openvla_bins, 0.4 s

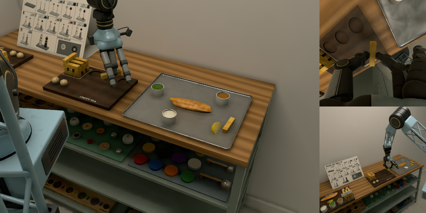R -191 -139 1226, 2 83 55, 45 48 -75, 14, tips 0 -20 176, 30 113 166, 0 17 178, -30 113 166. Camera 1600, 1 -80 -60

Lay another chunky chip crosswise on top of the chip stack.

64 91 180 129 64 80 0 128 128 128 128 128 128 128 128 128 128 128 128
